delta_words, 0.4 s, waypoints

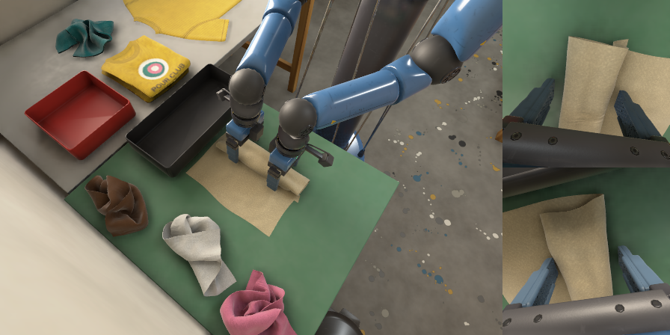R -12 683 428, -4 100 -4, 61 5 79, 86. L 91 683 346, -3 100 -5, -61 -5 -79, 86. Base. Camera 1503, 1 88 47, 100 -1 0

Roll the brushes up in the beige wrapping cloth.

R tipnear 1 close 3 L tipnear 1 close 3 B499500500
